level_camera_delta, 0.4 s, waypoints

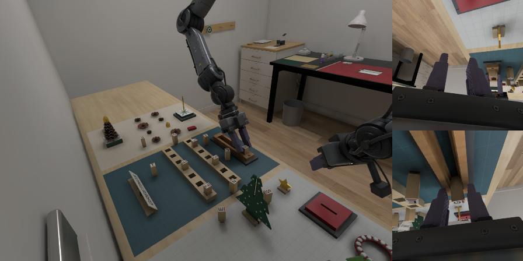R 143 461 612, 31 82 -48, 83 0 56, 33. L 318 397 427, -4 82 57, -100 -1 -7, 33. Base. Camera 505, -4 52 85, 100 7 0

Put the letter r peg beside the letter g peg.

R474460506499514500500 L500500500
